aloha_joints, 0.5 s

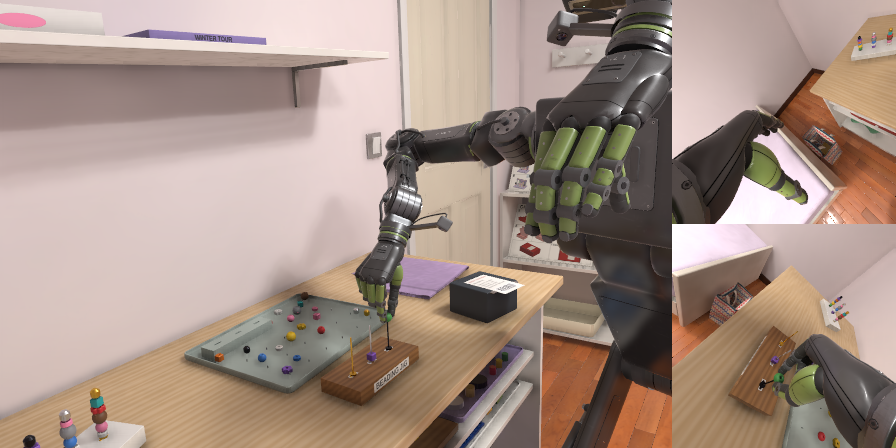R joints 39 85 -66 134 41 -44 45, 360 -275 106, 0 0 -100, 93 36 0, 5, tips 15 32 125, 16 59 126, 7 45 65, -10 43 57, -22 42 52. L joints 81 42 -41 105 60 -110 43, 509 227 403, 0 0 -100, -100 0 0, 96, tips 15 12 123, 21 -106 124, 4 -106 125, -13 -107 122, -28 -104 102. Torso joints 442. Base. Camera 933 502 511, -51 -83 -22, -84 53 -7
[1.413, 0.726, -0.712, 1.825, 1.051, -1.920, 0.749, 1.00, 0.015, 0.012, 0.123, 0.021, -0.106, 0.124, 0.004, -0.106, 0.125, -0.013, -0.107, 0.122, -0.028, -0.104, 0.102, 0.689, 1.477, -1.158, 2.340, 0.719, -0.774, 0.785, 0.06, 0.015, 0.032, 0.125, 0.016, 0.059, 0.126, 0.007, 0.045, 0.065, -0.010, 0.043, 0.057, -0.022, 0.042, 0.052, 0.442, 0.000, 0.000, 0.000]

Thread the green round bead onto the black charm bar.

[1.413, 0.726, -0.711, 1.825, 1.051, -1.920, 0.749, 1.00, 0.015, 0.012, 0.123, 0.021, -0.106, 0.124, 0.004, -0.106, 0.125, -0.013, -0.107, 0.122, -0.028, -0.104, 0.102, 0.663, 1.460, -1.172, 2.320, 0.669, -0.755, 0.805, 0.00, 0.015, 0.040, 0.123, 0.017, 0.051, 0.124, 0.007, 0.044, 0.065, -0.010, 0.043, 0.057, -0.021, 0.041, 0.052, 0.442, 0.000, 0.000, 0.000]
